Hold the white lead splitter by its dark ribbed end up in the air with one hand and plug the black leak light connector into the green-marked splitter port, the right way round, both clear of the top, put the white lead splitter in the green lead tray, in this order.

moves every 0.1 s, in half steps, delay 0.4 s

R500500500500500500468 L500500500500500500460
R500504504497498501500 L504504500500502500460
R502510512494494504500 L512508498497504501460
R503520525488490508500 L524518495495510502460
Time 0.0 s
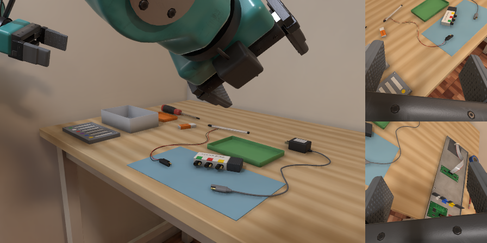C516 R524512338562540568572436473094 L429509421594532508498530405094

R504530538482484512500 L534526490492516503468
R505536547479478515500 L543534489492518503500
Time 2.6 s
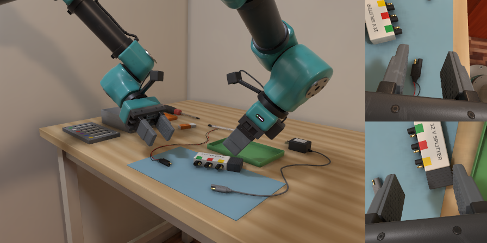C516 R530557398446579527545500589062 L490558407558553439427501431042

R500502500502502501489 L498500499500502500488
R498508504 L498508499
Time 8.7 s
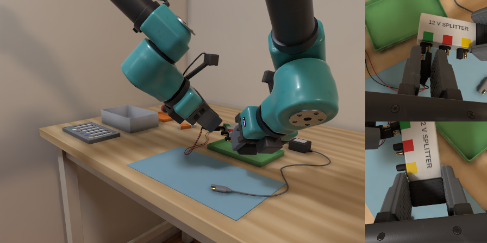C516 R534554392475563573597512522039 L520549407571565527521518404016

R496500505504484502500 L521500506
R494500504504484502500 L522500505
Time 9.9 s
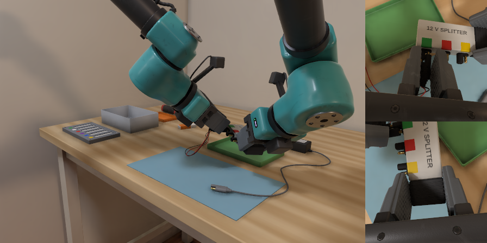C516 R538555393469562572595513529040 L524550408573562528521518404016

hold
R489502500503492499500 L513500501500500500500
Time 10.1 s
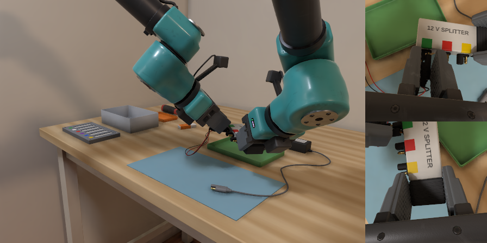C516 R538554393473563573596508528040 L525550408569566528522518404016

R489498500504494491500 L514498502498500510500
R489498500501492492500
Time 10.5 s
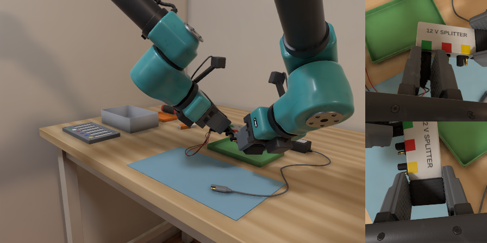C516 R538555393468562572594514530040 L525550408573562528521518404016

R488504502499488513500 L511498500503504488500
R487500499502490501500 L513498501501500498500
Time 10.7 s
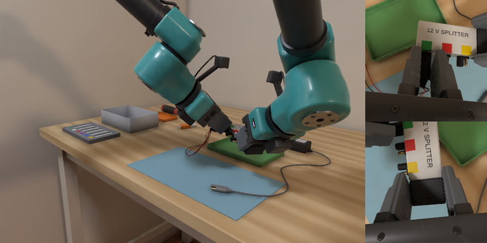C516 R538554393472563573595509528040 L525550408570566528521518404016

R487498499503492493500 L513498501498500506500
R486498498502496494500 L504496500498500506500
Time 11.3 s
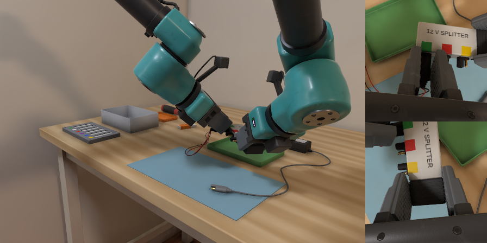C516 R537554393472563572595510529040 L525550408571565528521518404016

R499500497498510499500 L487496495
R503502499 L491498496499500502500
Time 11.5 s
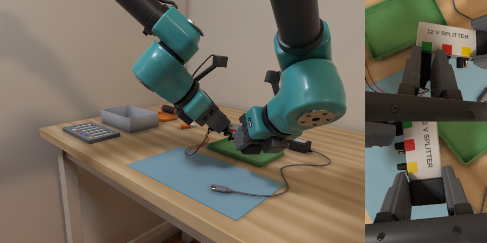C516 R536554393473563573596511526040 L524550408571565527521518404016

hold
hold
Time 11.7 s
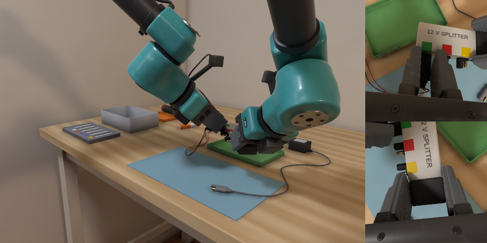C516 R534554392474563573596512524040 L522550407572564527520518404016

hold
L494496498499498502510
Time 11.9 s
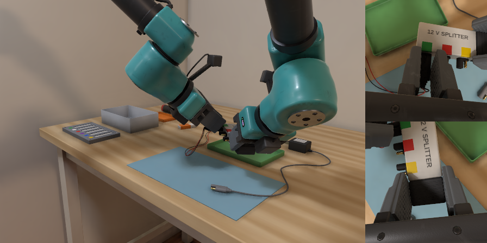C516 R533554392474563573597512523039 L522549407572564527520518404016

L494496498499498502507
R504500502
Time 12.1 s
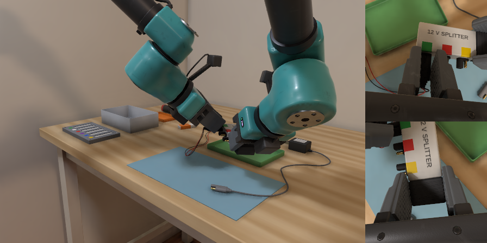C516 R533554392474563573597512523039 L521550407571565527520518404016

R500498500500502500500
R500498500 L498498499
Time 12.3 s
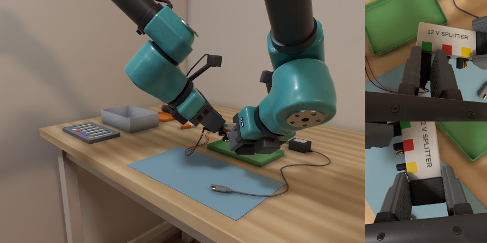C516 R533554392474563573597512523039 L521550407571565527520518404016

L496492498
L487482495501502498540
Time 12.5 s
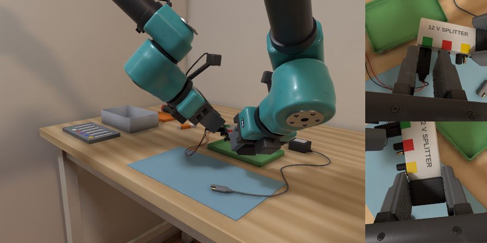C516 R534554392477564574597512520039 L521549407571565527521518404023

R501498503500498500500 L472468495501502498540
R506498513500494500500 L457458500500500500540
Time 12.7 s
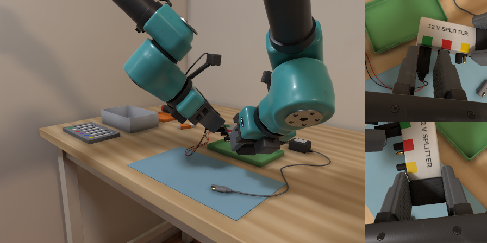C516 R534554392477564574597512520039 L521549407571565527521518404023

R512496533501486498500 L441456508500500500533
R521498554501478498500 L435458510
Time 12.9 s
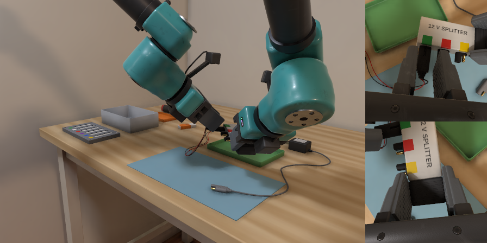C516 R534554392477564574597512520039 L520548407571565527521518404023

R530502570499470497500 L442466509
R534510576496468494500 L458476507
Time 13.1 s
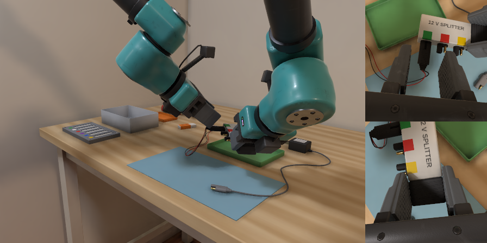C516 R534554392477564574597512520039 L518545406572564527520518404037

R534516576493472491500 L477488504
R533520572494476489500 L491494501
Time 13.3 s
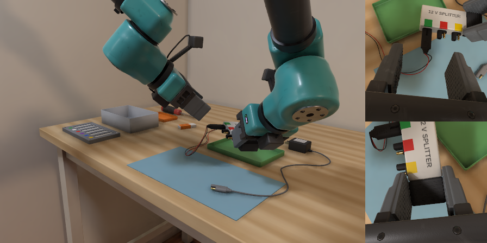C516 R536553397472564572596511527039 L510539407572564527520518404059

R531524562494482489500 L497500501
R527526556494488487500
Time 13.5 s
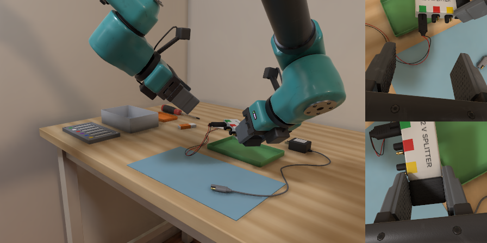C516 R540554405464565567592510539039 L504535408572564527520518404070

R523526550494492487500
R515522536498494488500
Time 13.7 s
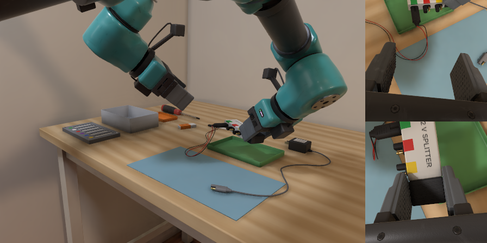C516 R543556413460568561587508548039 L502534408572564527520518404070

R510516523499496491500
R504506510
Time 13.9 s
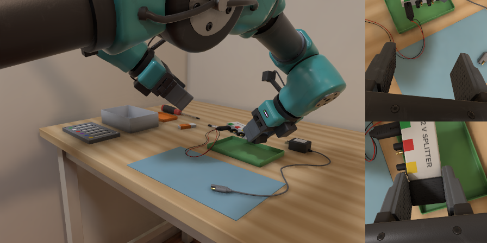C516 R547558419459572557585506553039 L502534408572564527520518404070

hold
hold
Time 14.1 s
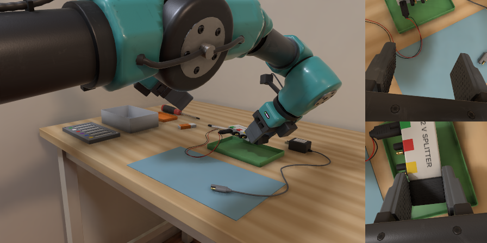C516 R549561424461575554583503555039 L502534408572564527520518404070

hold
R500510500
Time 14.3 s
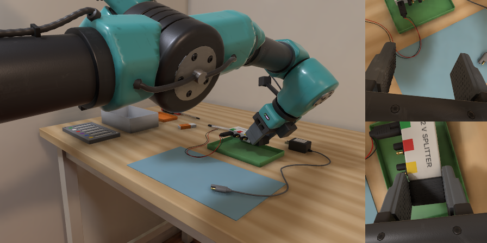C516 R550562426463576553582501557039 L502534408572564527520518404070

R500520500
R500528500
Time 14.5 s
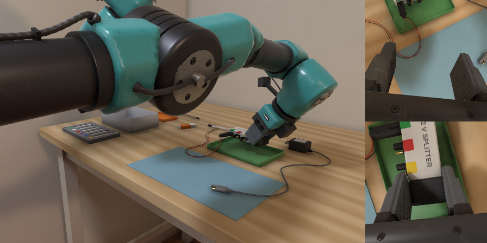C516 R550563426463576554583501556039 L502534408572564527520518404070

R500530500
R498526499499498502500
R500514500
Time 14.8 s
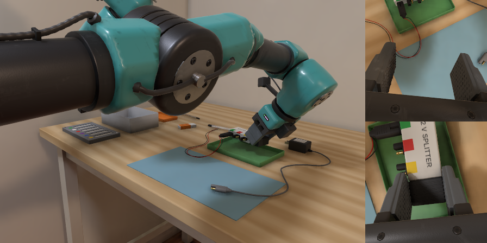C516 R550563426463576554583501556039 L502534408572564527520518404070

R500506500
hold
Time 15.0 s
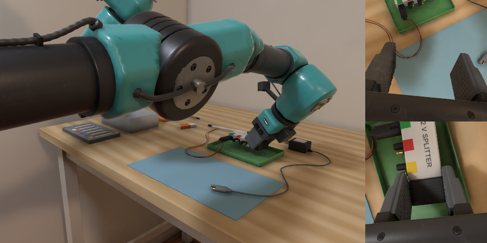C516 R550566426463576554583501556039 L502534408572564527520518404070

hold
R500504500500500500510
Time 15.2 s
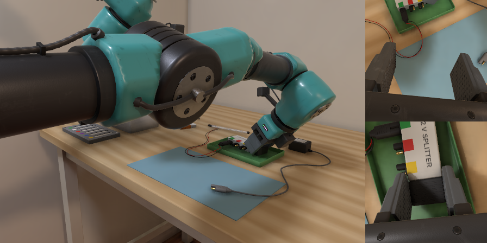C516 R550569426462576553582501557039 L502534408572564527520518404070

hold
hold
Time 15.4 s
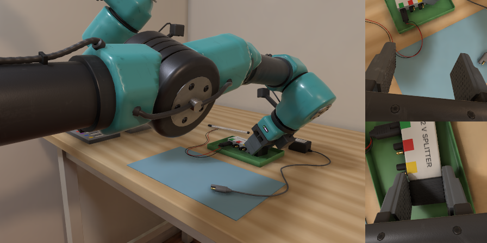C516 R550569426462576553582501557039 L502534408572564527520518404070

hold
R498500499
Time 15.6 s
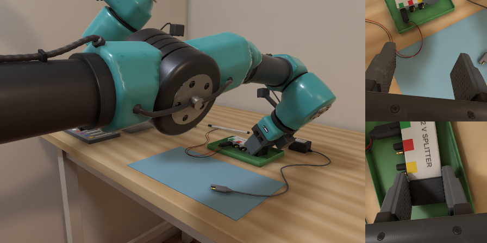C516 R550569426462576553582501557039 L502534408572564527520518404070

R498494499
R501484498499502502520
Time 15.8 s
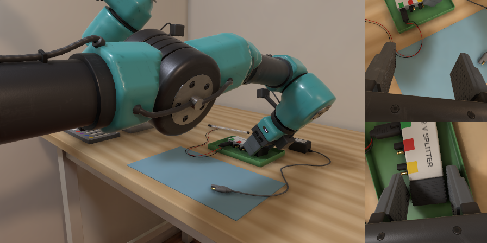C516 R550570426462576553582501557049 L502534408572564527520518404070

R504468495
R508452490500500500500
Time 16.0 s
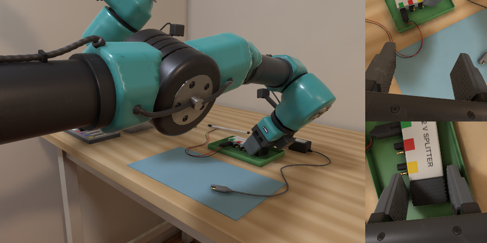C516 R550570426462576553582501557049 L502534408572564527520518404070

R514438482
R519434473
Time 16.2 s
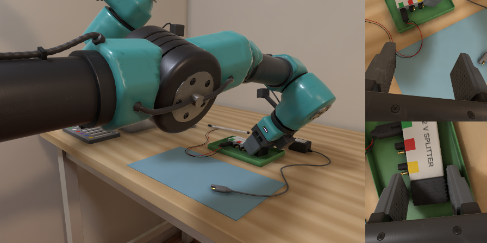C516 R550569426462576553582501557049 L502534408572564527520518404070

R523432470
R523436470
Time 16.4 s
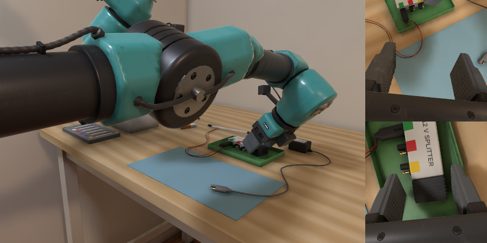C516 R550566426462575553583502556063 L502534408572564527520518404070

R516452476
R511468483
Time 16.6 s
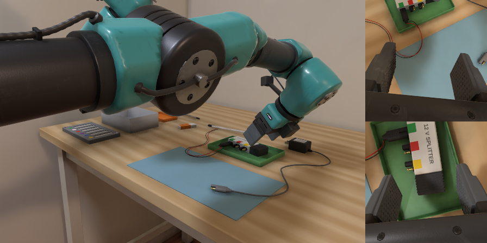C516 R551560424462576553582501557069 L502534408572564527520518404070

R505486493
hold
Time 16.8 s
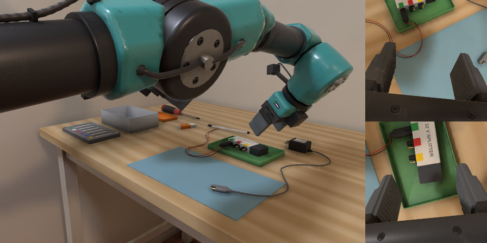C516 R554552421462576554582501557069 L502534408572564527520518404070

hold
hold
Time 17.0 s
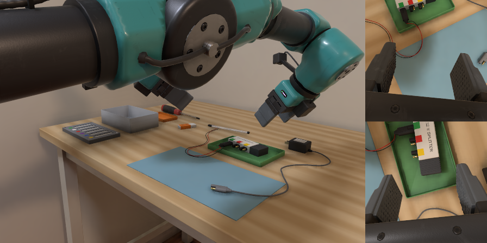C516 R556547418462576554582501557069 L502534408572564527520518404070

hold
hold
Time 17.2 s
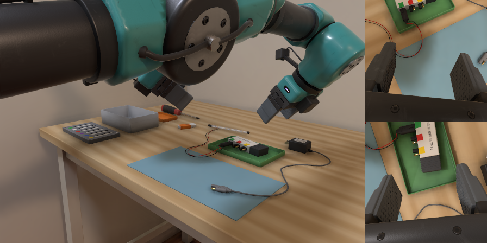C516 R556545417462576553582501557069 L502534408572564527520518404070

hold
hold
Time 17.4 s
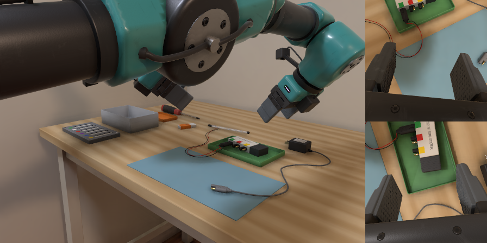C516 R557545417462576553582501557069 L502534408572564527520518404070

hold
hold
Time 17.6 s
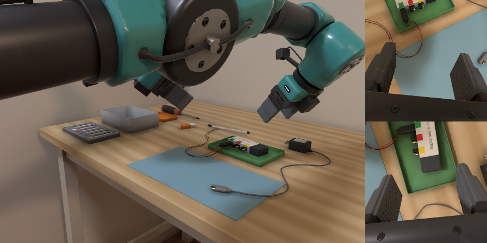C516 R557545417462576553582501557069 L502534408572564527520518404070

hold
hold
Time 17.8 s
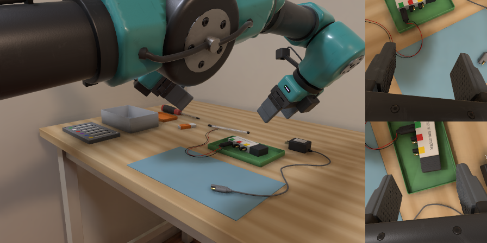C516 R557545417462576553582501557069 L502534408572564527520518404070

hold
hold
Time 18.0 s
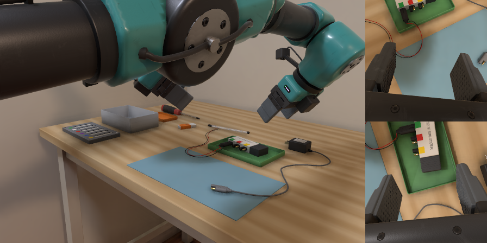C516 R556545417462576553582501557069 L502534408572564527520518404070

done
